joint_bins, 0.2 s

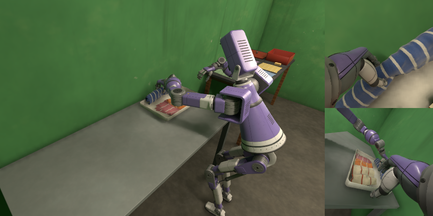R joints 57 59 -4 93 115 -80 -55, 496 -292 987, 17 41 -90, 34 83 44, 73, tips 15 3 125, 21 90 126, 4 91 125, -12 91 122. L joints 111 18 -87 71 37 -52 60, 727 13 914, 28 -5 -96, -94 16 -29, 33, tips 18 -12 125, 21 -61 126, 4 -59 126, -13 -57 123. Torso joints 375. Base. Camera -194 1142 1702, 51 -65 -56, -77 -64 5

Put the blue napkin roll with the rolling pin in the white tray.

128 128 128 128 128 128 128 194 128 128 128 128 128 128 128 128 128 128 128 128 127 129 128 130 128 126 128 49 128 128 128 128 128 128 128 128 128 128 128 128 128 128 128 128
